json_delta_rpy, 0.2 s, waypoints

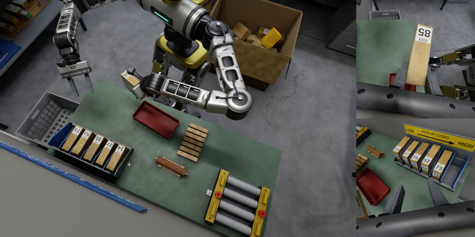R 517 -80 218, 37 63 -68, 86 -50 1, 50. L 343 60 202, -2 -62 -79, -100 3 0, 32. Base. Camera 608 490 987, -32 -23 -92, -66 75 4

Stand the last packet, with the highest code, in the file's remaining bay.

{"right": {"position": {"x": -49.2, "y": 9.1, "z": 15.0}, "rotation": {"roll": 0.0, "pitch": 0.0, "yaw": 8.5}}, "left": {"position": {"x": -0.1, "y": -0.1, "z": 0.4}, "grip": 0.25}, "base": {"forward": 0.0, "left": 0.1, "turn_left": 0.0}}
